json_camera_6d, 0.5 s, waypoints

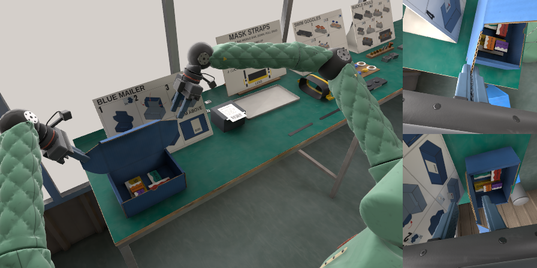R -85 -79 959, -40 85 35, 53 53 -66, 40. L -368 74 854, 47 46 76, 53 54 -65, 2. Base. Camera 782, -4 -76 -64
{"right": {"position": [-0.085, -0.079, 0.959], "rotation": [0.746, 0.076, 0.662, 0.534, 0.527, -0.661], "gripper": 0.040}, "left": {"position": [-0.368, 0.074, 0.854], "rotation": [0.704, -0.710, -0.008, 0.533, 0.537, -0.654], "gripper": 0.002}, "base": [0.000, 0.000, 0.000]}

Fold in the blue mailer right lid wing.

{"right": {"position": [-0.105, -0.038, 0.976], "rotation": [0.746, 0.074, 0.661, 0.534, 0.525, -0.662], "gripper": 0.024}, "left": {"position": [-0.368, 0.077, 0.856], "rotation": [0.706, -0.708, -0.003, 0.532, 0.534, -0.657], "gripper": 0.000}, "base": [0.000, 0.000, 0.000]}
